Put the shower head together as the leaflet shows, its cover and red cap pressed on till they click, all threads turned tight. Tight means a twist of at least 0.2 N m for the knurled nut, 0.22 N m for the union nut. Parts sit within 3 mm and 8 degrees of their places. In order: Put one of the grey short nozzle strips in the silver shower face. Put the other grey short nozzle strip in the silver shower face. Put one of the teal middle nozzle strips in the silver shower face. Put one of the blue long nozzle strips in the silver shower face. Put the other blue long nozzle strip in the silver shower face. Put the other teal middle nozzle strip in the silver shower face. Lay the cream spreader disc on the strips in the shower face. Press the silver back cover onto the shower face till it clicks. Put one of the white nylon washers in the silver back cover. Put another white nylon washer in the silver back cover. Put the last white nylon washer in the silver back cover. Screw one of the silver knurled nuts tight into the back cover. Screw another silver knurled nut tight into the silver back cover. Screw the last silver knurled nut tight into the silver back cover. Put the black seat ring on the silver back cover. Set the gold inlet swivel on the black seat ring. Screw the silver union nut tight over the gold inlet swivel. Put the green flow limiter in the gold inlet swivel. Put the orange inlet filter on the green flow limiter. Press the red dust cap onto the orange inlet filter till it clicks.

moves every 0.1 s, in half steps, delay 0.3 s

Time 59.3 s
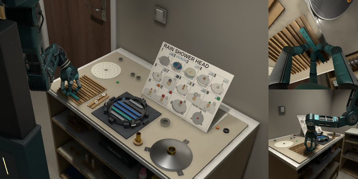C538 R422783608500600500403500523021t500481652i516509653m484509653e404721546

Rt500501500m501499500
Rt500502498i494496497m504497498
hold
Rt500503499i493496498
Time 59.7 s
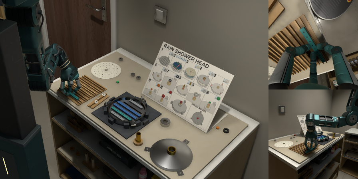C538 R422783608500600500403500523018t500485653i517510653m485509652e404721546

Rt500503499i494497498m503498499
hold
hold
R500484500
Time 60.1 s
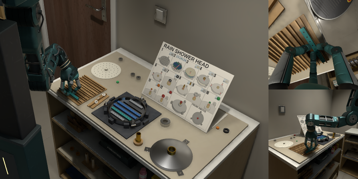C538 R422783608500600500403500523016t500485652i516509653m487508651e404721546

R500464500
R506442498
R516430495
R548442487
